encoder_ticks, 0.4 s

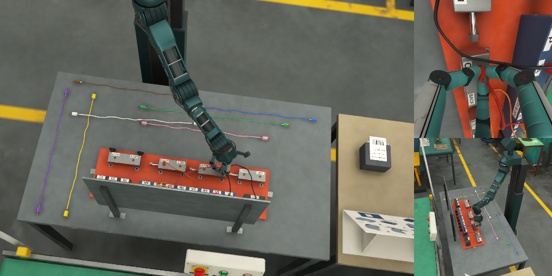R joints -38 46 56 23 -102 70, 524 353 71, 35 -4 -94, 80 -50 32, 9, tips 0 -12 152, 11 6 151, -11 6 152. Torso joints 720. Base. Camera 1169 254 1927, -39 1 -92, -11 99 6
1618,2567,2686,2311,893,2846,9,0,-12,152,11,6,151,-11,6,152,720,0,0,2048

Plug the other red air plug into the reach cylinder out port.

1625,2590,2619,2320,919,2829,19,0,12,137,-17,-10,129,19,-11,128,720,0,0,2048
